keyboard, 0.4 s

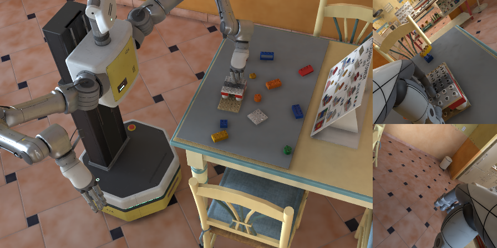R -407 1323 793, 0 100 0, 64 0 -77, 104, tips 9 -10 133, 25 112 135, 7 113 135, -11 113 131. L 113 1544 1488, 3 100 -5, 26 4 96, 11, tips 17 -31 121, 18 -69 122, 7 -48 68, -11 -46 60. Base. Camera 1608, -6 78 63, 100 7 0

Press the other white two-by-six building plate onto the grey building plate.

L> r26 x1 middle 0 1 2 ring 0 1 2
